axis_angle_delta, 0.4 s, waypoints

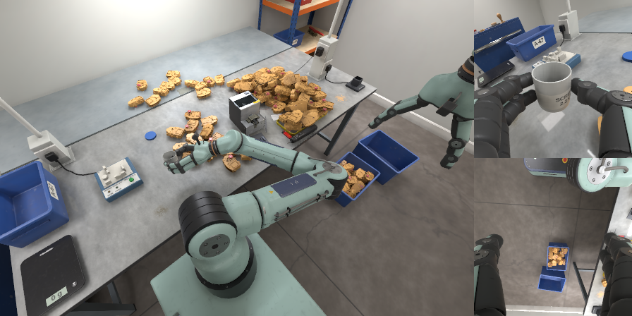R 592 51 433, 0 0 -100, 0 100 0, 152, tips 0 -92 177, 15 90 178, -15 90 178. L 118 617 138, -79 53 -31, 60 76 -24, 51, tips 0 37 177, 15 -36 178, -15 -36 178. Camera 16 58 827, 37 47 -80, 78 -62 0

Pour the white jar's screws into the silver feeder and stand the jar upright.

right position: 0.0 0.0 0.0
left position: -7.9 -1.9 -3.8; rotation: 0.59 -0.20 0.78 20.0; gripper: 3.5; thumb: 0.0 -0.6 -0.1; index: 0.0 0.4 -0.1; middle: 0.0 0.4 -0.1
